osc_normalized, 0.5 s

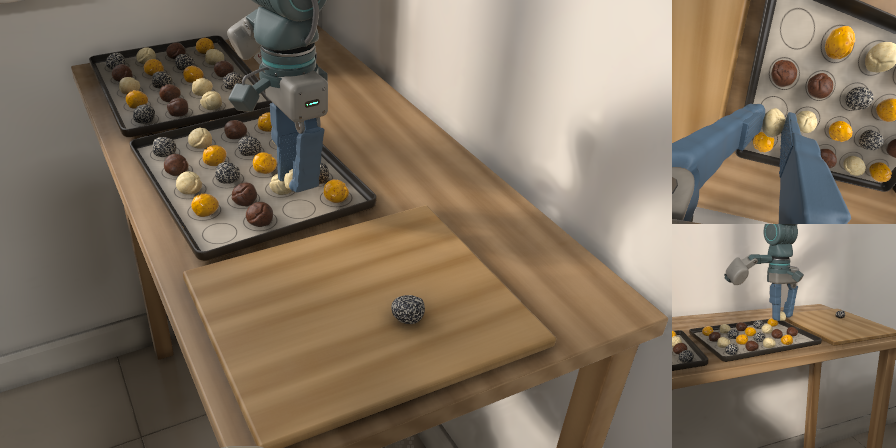R 633 161 54, -1 0 -100, -8 100 0, 25. Camera 353 -584 555, 34 73 -59, 91 -42 0

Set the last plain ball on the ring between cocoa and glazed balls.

[-0.002, -0.004, -0.163, -0.002, -0.007, 0.000, 0.15]
